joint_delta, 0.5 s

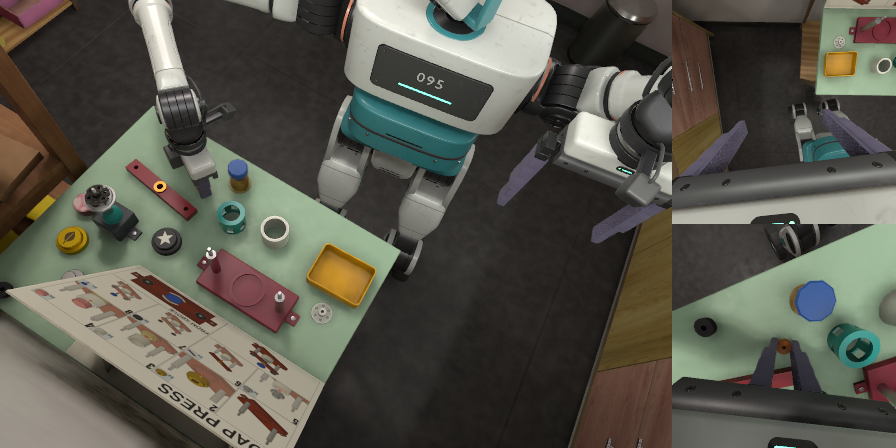R joints 104 80 -110 121 -91 83 -101, 362 -362 867, 0 0 -100, 62 78 0, 22. L joints 157 41 -117 94 -41 107 -131, 350 225 1220, 0 0 -100, 0 -100 0, 128. Torso joints 327. Camera 745 -13 1758, -43 -5 -90, -36 92 12

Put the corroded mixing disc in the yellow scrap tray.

R500500500500500500500511
